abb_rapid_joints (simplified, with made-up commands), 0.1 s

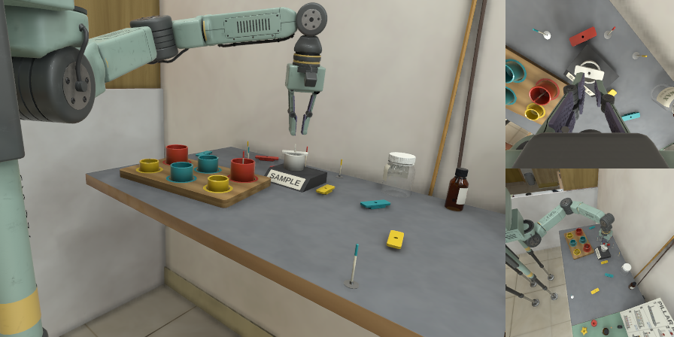R joints -27 104 82 91 82 99 79, 748 -166 141, 9 7 -99, 58 -81 -1, 17. Torso joints 599. Base. Camera -43 -545 273, 81 52 -27, 55 -83 6
MoveAbsJ [-27.2,104.3,81.9,91.4,81.9,99.3,79.1], v10, fine, tool0;
g_MoveTo 17.0;
Set_torso [599.1];
Set_base [0.0,0.0,0.0];

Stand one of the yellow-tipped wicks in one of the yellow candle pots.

MoveAbsJ [-20.1,104.3,84.9,82.2,86.8,97.1,88.1], v400, fine, tool0;
Set_base [-0.1,0.1,0.0];
